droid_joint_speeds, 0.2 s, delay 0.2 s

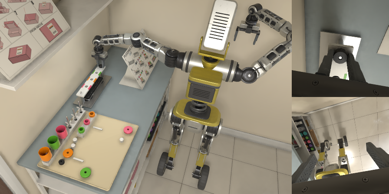R joints 144 40 -112 102 -48 97 -124, 366 -171 415, 0 0 -100, 0 -100 0, 110. L joints 91 62 106 42 -103 -79 -105, 128 776 123, 0 0 -100, -3 -100 0, 30. Torso joints 429. Base. Camera -1166 -34 1250, 68 23 -70, 34 -94 2

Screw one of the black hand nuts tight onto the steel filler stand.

[0.00, 0.00, 0.00, 0.00, 0.00, 0.00, 0.00, 0.00, -0.03, -0.01, 0.00, 0.00, 0.04, -0.01, 0.56, 1.00, 0.002, 0.000, 0.000, 0.00]
